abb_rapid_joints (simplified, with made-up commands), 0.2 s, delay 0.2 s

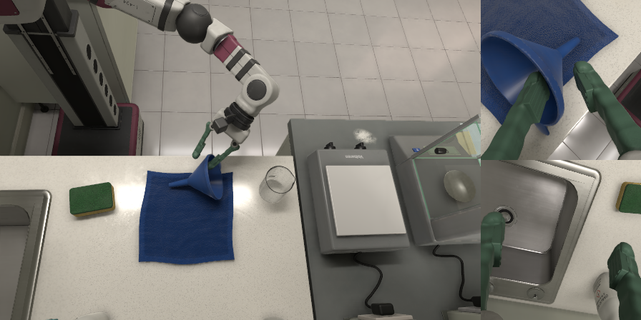R joints 105 0 17 -157 114 -152, 524 52 255, 0 0 -100, 0 100 0, 100. L joints 10 72 44 -61 85 -75, 421 509 87, 49 -56 -67, -57 -78 24, 26. Torso joints 774. Camera 717 487 796, -38 14 -92, 5 99 13
T_ROB_R: MoveAbsJ [104.9,-0.2,16.8,-157.1,114.0,-152.2], v10, fine, tool0;
T_ROB_R: g_MoveTo 100.0;
T_ROB_L: MoveAbsJ [9.9,71.7,44.4,-61.0,85.4,-74.9], v10, fine, tool0;
T_ROB_L: g_MoveTo 26.4;
Set_torso [774.0];

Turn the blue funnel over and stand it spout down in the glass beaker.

T_ROB_R: MoveAbsJ [104.9,-0.2,16.7,-157.1,113.9,-152.2], v10, fine, tool0;
T_ROB_L: MoveAbsJ [10.0,71.6,44.3,-61.1,85.5,-74.9], v10, fine, tool0;
T_ROB_L: g_MoveTo 0.4;
